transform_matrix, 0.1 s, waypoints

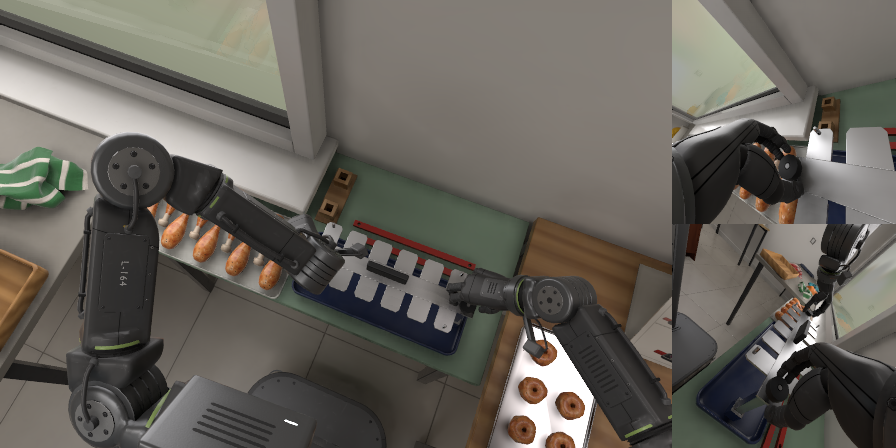R 436 -211 924, 1 2 -100, 0 100 2, 36, tips 13 15 104, 20 63 105, 5 64 105, -8 34 56, -18 32 50. L 432 106 924, 1 -1 -100, -70 -71 0, 36, tips 12 -15 105, 20 -64 105, 5 -64 105, -8 -34 55, -18 -33 50. Base. Camera 172 -74 1839, 32 15 -93, 39 -92 -2
right matrix: -1.000 0.003 0.013 0.436 0.003 1.000 0.015 -0.211 -0.013 0.015 -1.000 0.924; gripper: 0.036; thumb: 0.013 0.015 0.104; index: 0.020 0.063 0.105; middle: 0.005 0.064 0.105; ring: -0.008 0.034 0.056; little: -0.018 0.032 0.050
left matrix: 0.711 -0.703 0.011 0.432 -0.703 -0.711 -0.015 0.106 0.018 0.003 -1.000 0.924; gripper: 0.036; thumb: 0.012 -0.015 0.105; index: 0.020 -0.064 0.105; middle: 0.005 -0.064 0.105; ring: -0.008 -0.034 0.055; little: -0.018 -0.033 0.050
base: 0.000 0.000 0.000

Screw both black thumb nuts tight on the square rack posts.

right matrix: -1.000 0.010 0.013 0.436 0.011 1.000 0.016 -0.211 -0.013 0.016 -1.000 0.924; thumb: 0.012 0.015 0.104; ring: -0.009 0.034 0.056
left matrix: 0.706 -0.708 0.009 0.432 -0.708 -0.706 -0.015 0.106 0.017 0.004 -1.000 0.924; gripper: 0.027; thumb: 0.012 -0.021 0.105; index: 0.019 -0.058 0.106; middle: 0.005 -0.057 0.105; little: -0.018 -0.033 0.049
base: 0.000 -0.001 0.000
